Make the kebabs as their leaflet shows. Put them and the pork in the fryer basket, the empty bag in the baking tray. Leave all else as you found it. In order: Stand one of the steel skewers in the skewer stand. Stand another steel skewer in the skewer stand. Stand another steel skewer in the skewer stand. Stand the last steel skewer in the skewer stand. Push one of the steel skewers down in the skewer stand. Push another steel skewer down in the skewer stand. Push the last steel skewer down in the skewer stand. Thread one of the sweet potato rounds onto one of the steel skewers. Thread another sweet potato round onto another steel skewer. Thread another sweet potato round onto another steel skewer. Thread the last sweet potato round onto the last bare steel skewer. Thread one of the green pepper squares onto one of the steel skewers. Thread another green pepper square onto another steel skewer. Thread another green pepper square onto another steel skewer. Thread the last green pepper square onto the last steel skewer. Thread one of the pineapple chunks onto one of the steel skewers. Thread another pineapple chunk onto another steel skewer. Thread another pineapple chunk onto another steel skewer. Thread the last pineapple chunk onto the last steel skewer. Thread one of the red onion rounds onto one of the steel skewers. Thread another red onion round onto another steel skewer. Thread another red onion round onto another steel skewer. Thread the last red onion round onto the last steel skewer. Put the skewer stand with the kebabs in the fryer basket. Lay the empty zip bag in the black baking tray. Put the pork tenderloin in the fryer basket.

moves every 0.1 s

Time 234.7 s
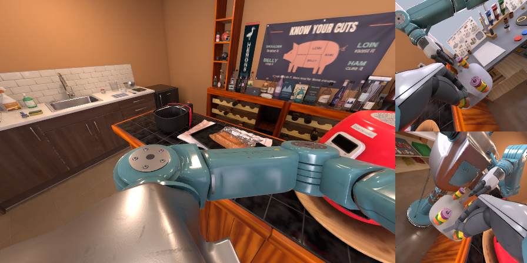C531 R614573195500600500417500556000t515541623i517552625m506545563e593547134 L582573217500600500417500556000t515458623i517447625m506455563e561551296 E571532

B464557521
B463558522
B462558522
B463557521
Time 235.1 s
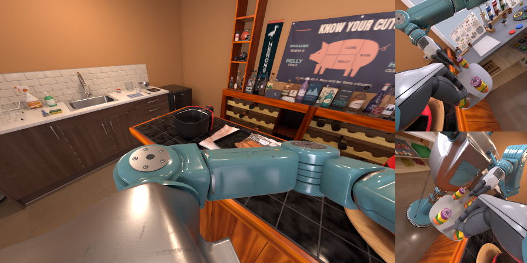C532 R614573195500600500417500556000t515541623i517552625m506545563e593547134 L582573217500600500417500556000t515458623i517447625m506455563e561551296 E571532

B464555521
B466552520
B469548518
B472544516
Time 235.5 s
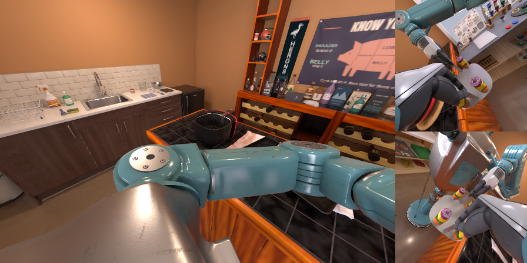C532 R614573195500600500417500556000t515541623i517552625m506545563e592547135 L582573217500600500417500556000t515458623i517447625m506455563e561551296 E571532

B475539515
B479534513
B483527510
B487521507
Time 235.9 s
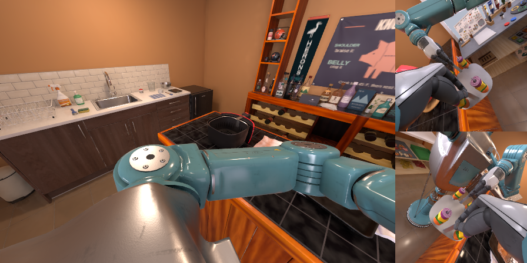C532 R614573195500600500417500556000t515541623i517552625m506545563e592547136 L582573217500600500417500556000t515458623i517447625m506455563e559551297 E571532

B491514505
B496506503
B500504502
B502509504
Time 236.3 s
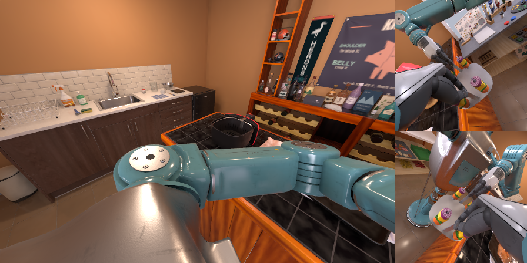C531 R614573196500600500417500556000t515541623i517552625m506545563e590547138 L582573217500600500417500556000t515458623i517447625m506455563e558551299 E571532

B503517508
B504526513
B505535517
B505542520
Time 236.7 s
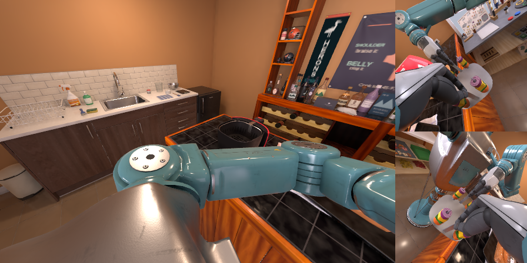C531 R614573196500600500417500556000t515541623i517552625m506545563e590547135 L582573217500600500417500556000t515458623i517447625m506455563e559551296 E571532

B506548523
B507554526
B508559528
Lt504465480i508538475 B509562530
